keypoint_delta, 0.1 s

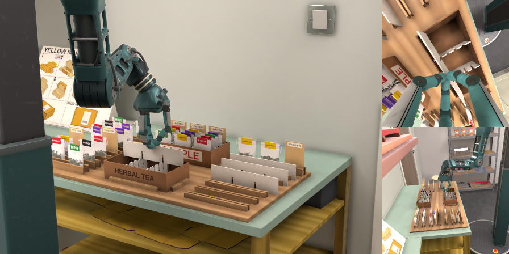R -109 507 1670, 2 100 -3, -100 2 3, 0, tips 0 -6 152, 10 6 152, -6 3 152. Base. Camera 614, 0 27 96, 100 1 0

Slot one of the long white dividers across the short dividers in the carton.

R500508500505500500495500500t500514492i481489488m518490487
